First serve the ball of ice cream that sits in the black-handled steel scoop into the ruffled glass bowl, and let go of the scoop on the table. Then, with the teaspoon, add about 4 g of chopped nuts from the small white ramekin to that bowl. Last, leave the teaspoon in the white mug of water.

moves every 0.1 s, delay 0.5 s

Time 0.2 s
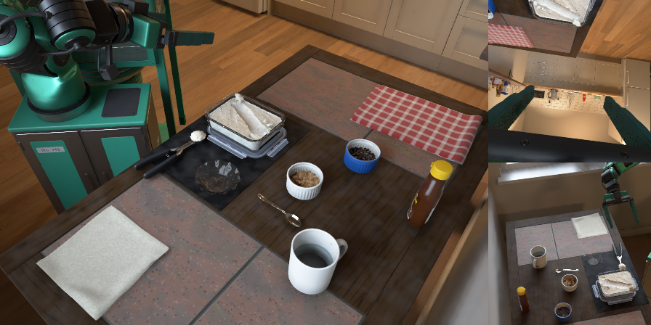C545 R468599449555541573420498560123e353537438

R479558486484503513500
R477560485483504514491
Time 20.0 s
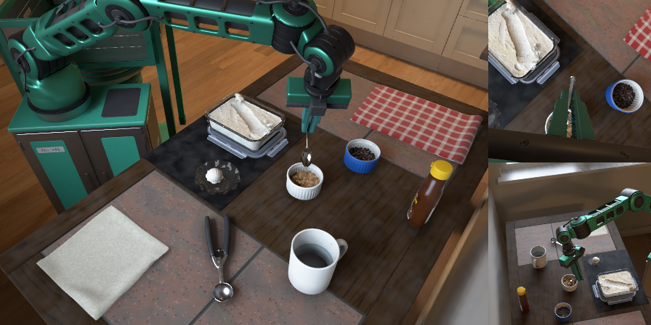C545 R537655430502593536600500493007e443576445

R499503500504500500500
R499508498508500500500
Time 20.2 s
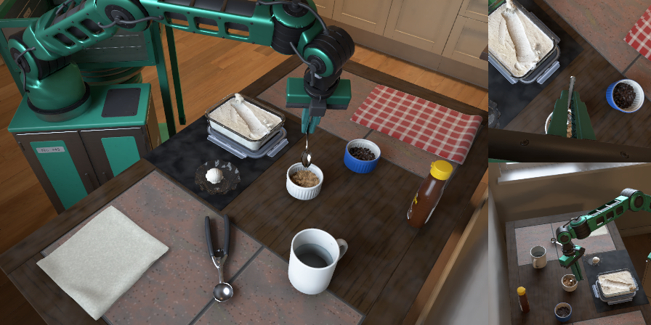C545 R537655430502593536600500493007e443576445

R498514495511500499500e507537475
R498515496511500499500e507540475
R498518494509500500500
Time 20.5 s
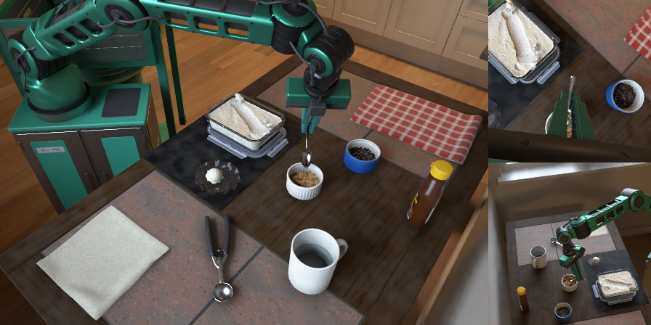C545 R537655430502593536600500493007e443576445

R499518494504500500500
R499516496495500500500
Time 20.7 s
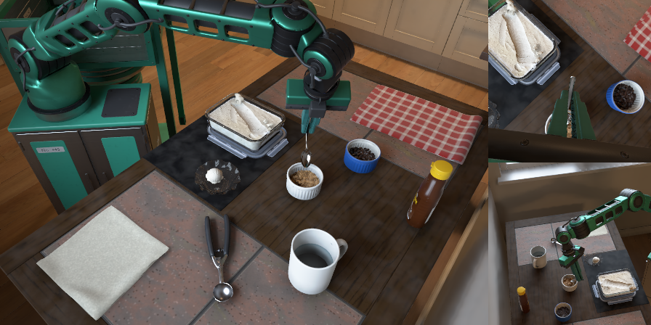C545 R537657429502590543600501493007e443580442

R499514498486500500500
R500512501481500501500
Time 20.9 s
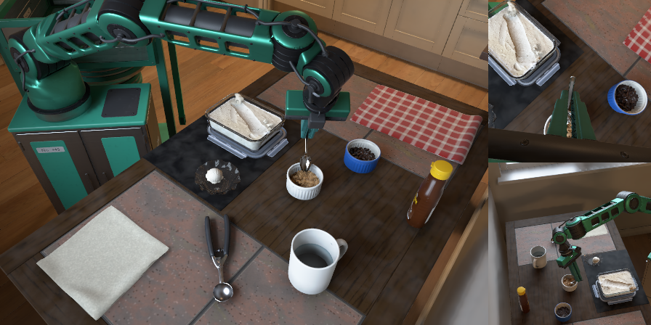C545 R537661428503587550600500493007e444585438

R499511499480500501500
R499510498480500501500
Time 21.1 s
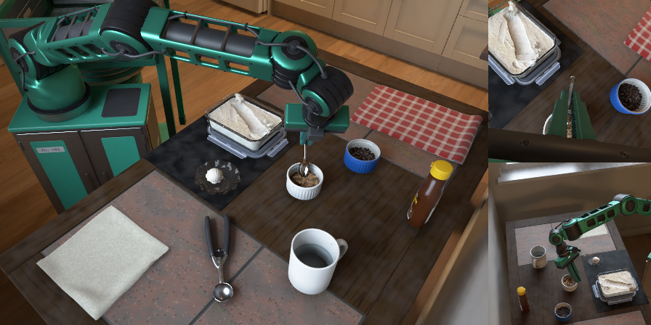C545 R537664427503586551600501494007e444589435

R499508498479500501500
R500506501480500501500
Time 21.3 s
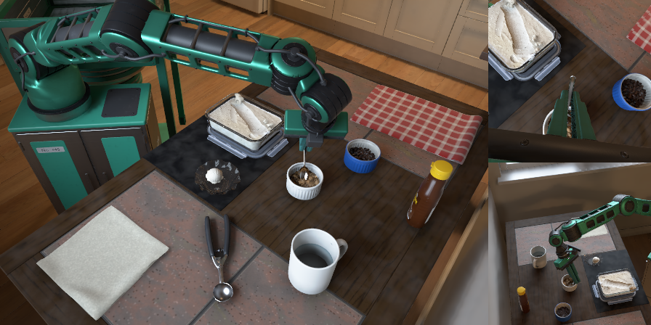C545 R537667426502590544600500494007e444586437

R500504503481500501500
R500502503482500501500
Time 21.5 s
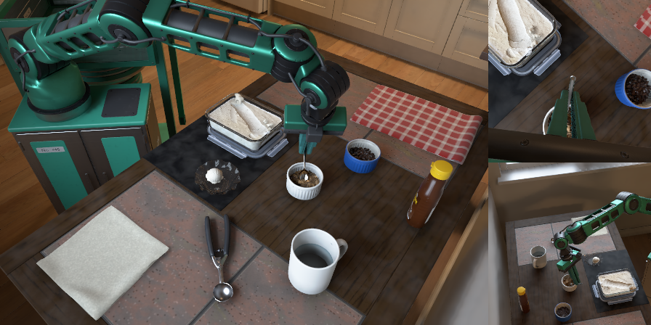C545 R537670426501595531600501494007e444581443

R500501505481500501500
R499500505482500501500
